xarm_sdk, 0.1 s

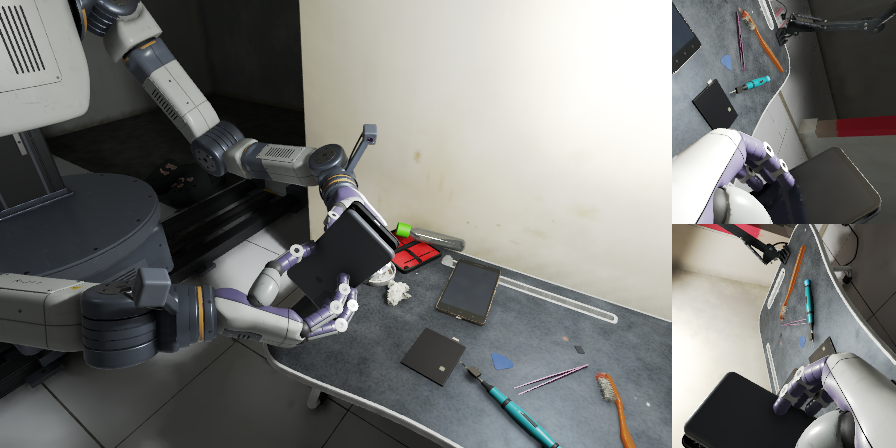R 710 61 395, 9 98 18, 84 2 -54, 48, tips 17 15 125, 21 69 124, 3 88 126, -13 86 121, -27 78 109. L 703 125 397, 25 -95 19, -84 -12 52, 48, tips 17 -17 124, 21 -71 124, 3 -89 126, -13 -87 122, -27 -78 109. Camera 931 -235 692, -48 70 -53, 82 57 0
right.set_servo_cartesian([710.2, 61.3, 394.6, -71.3, -55.2, -20.9])
right.set_gripper_position(428)
right.move_thumb(17.0, 15.2, 124.7)
right.move_index(20.9, 68.7, 123.6)
right.move_middle(3.1, 88.3, 126.3)
right.move_ring(-12.7, 86.4, 121.4)
right.move_little(-27.5, 78.1, 109.0)
left.set_servo_cartesian([702.7, 124.7, 396.8, 70.2, -56.2, 31.6])
left.set_gripper_position(424)
left.move_thumb(16.8, -17.3, 124.4)
left.move_index(20.9, -71.1, 124.4)
left.move_middle(2.9, -89.4, 126.0)
left.move_ring(-12.7, -87.4, 122.0)
left.move_little(-27.2, -77.9, 109.1)

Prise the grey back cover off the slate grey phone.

right.set_servo_cartesian([709.6, 58.8, 394.7, -72.0, -55.6, -20.0])
right.set_gripper_position(296)
right.move_thumb(16.9, 33.8, 121.5)
right.move_index(21.0, 68.6, 123.5)
right.move_middle(4.0, 75.9, 124.6)
right.move_ring(-12.6, 83.0, 121.1)
right.move_little(-27.6, 77.7, 109.2)
left.set_servo_cartesian([702.6, 124.3, 396.9, 70.8, -56.6, 30.8])
left.set_gripper_position(291)
left.move_thumb(16.3, -29.0, 122.5)
left.move_index(21.0, -71.0, 124.4)
left.move_middle(3.9, -77.7, 124.6)
left.move_ring(-12.6, -85.2, 122.0)
